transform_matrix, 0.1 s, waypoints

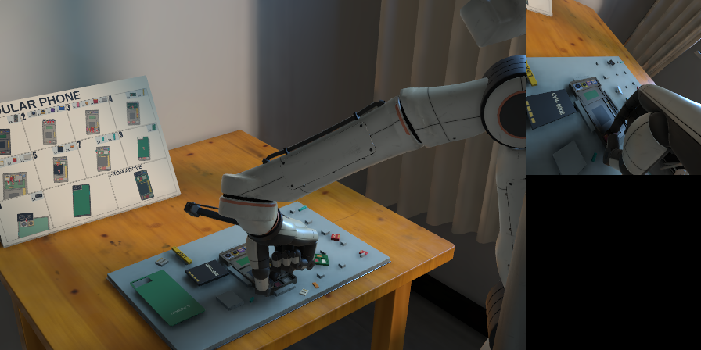R 420 266 767, -3 1 -100, 66 -75 -3, 0, tips 23 53 154, 26 79 156, 9 62 95, -14 59 84, -31 57 76. Camera -494 671 1511, 82 -35 -45, -39 -92 0
matrix: 0.750 0.660 -0.031 0.420 0.661 -0.751 0.009 0.266 -0.017 -0.027 -0.999 0.767; gripper: 0.000; thumb: 0.023 0.053 0.154; index: 0.026 0.079 0.156; middle: 0.009 0.062 0.095; ring: -0.014 0.059 0.084; little: -0.031 0.057 0.076

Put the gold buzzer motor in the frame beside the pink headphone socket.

matrix: 0.749 0.662 -0.034 0.420 0.662 -0.749 0.002 0.266 -0.024 -0.024 -0.999 0.767; thumb: 0.023 0.049 0.154; index: 0.026 0.082 0.156; little: -0.030 0.057 0.076
